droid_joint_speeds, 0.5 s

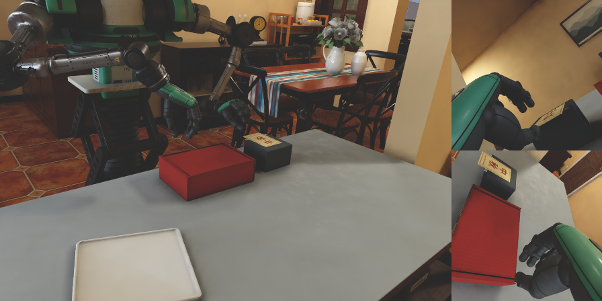R joints 60 40 -61 100 74 -63 -18, 491 -49 179, 6 -2 -100, 38 93 1, 15, tips 15 32 124, 21 62 125, 4 62 125, -12 63 122, -27 65 109. L joints 49 78 -123 119 -81 -90 142, 342 303 102, 88 -1 -47, -47 -1 -88, 28, tips 15 -25 124, 23 -68 125, 6 -68 125, -10 -40 66, -21 -39 60. Torso joints 341. Base. Camera 1246 -536 503, -70 60 -38, 63 78 6

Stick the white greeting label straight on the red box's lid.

[0.00, 0.00, 0.00, 0.00, 0.00, 0.00, 0.00, 0.84, 0.000, 0.000, 0.000, 0.000, 0.000, 0.000, 0.000, 0.000, 0.000, 0.000, 0.000, 0.000, 0.000, 0.000, 0.000, 0.03, -0.17, 0.12, -0.22, 0.15, 0.11, 0.06, 0.71, 0.000, 0.000, 0.000, 0.000, 0.000, 0.000, 0.000, 0.000, 0.000, 0.000, 0.000, 0.000, 0.000, 0.000, 0.000, 0.000, 0.000, 0.000, 0.000]
